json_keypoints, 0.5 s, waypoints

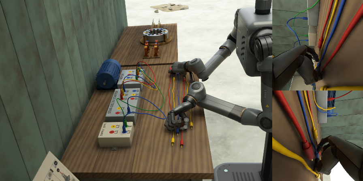R 426 -369 7, 2 -77 -64, 96 -15 22, 11, tips 17 28 108, 26 65 109, 6 44 75, -13 40 66. L 431 249 9, -3 77 -64, -96 -20 -21, 8, tips 17 -30 108, 25 -63 109, 6 -44 75, -13 -40 67. Base. Camera 405 1353 814, 15 -87 -47, -99 -12 -10
{"right": {"points": [423.2, -276.8, 83.7, 411.4, -366.6, 3.5, 440.8, -371.3, 10.2], "thumb": [16.6, 27.6, 107.7], "index": [25.6, 65.2, 108.9], "middle": [5.6, 44.1, 74.6], "ring": [-13.1, 40.0, 66.5]}, "left": {"points": [433.8, 156.6, 85.6, 417.6, 246.0, 6.1, 443.9, 251.6, 11.7], "thumb": [17.3, -29.6, 107.6], "index": [25.4, -63.3, 108.8], "middle": [5.6, -43.9, 74.7], "ring": [-13.1, -40.1, 66.5]}, "base": [0.0, 0.0, 0.000]}

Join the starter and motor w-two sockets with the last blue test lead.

{"right": {"points": [423.0, -276.7, 77.9, 411.2, -366.4, -2.4, 440.7, -371.1, 4.3], "thumb": [17.8, 27.6, 107.9], "index": [25.7, 64.5, 108.8], "middle": [5.6, 44.1, 74.8], "ring": [-13.3, 39.9, 66.5]}, "left": {"points": [433.4, 159.9, 76.9, 417.0, 249.4, -2.5, 443.3, 255.0, 3.1], "thumb": [16.9, -29.8, 107.9], "index": [25.1, -63.4, 109.5], "middle": [5.6, -44.0, 74.9], "ring": [-13.1, -40.1, 66.7]}}
